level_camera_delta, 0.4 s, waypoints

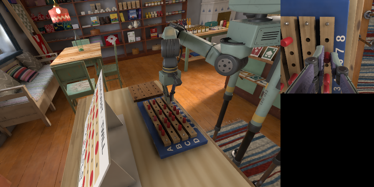R 103 393 542, 0 100 0, 96 0 28, 10. Base. Camera 472, -6 54 84, 99 11 0

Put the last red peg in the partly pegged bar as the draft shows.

R500516500500500500490 B500500500
